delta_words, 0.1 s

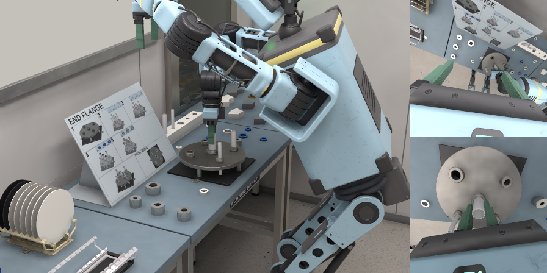R 19 803 1968, 1 100 -1, 11 1 99, 24. L -173 427 1833, 0 100 0, 26 0 97, 110. Base. Camera 908, 0 37 93, 100 1 0

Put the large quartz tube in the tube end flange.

R down 2 tipaway 0 close 4 L right 0 B500500500
